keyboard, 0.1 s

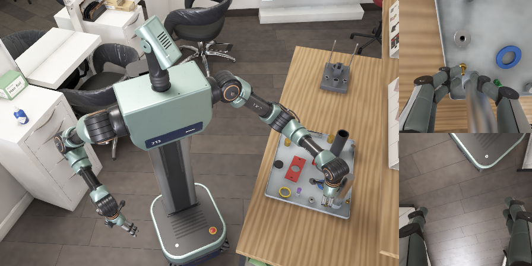R -452 1382 598, 0 100 0, 95 0 -31, 126, tips 0 -75 146, 12 74 147, -12 74 147. L 469 1233 639, 12 99 1, 40 -6 91, 14, tips 0 16 145, 12 -15 147, -12 -15 147. Base. Camera 2129, -5 77 64, 100 6 0

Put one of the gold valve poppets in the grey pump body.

L> f8 z2
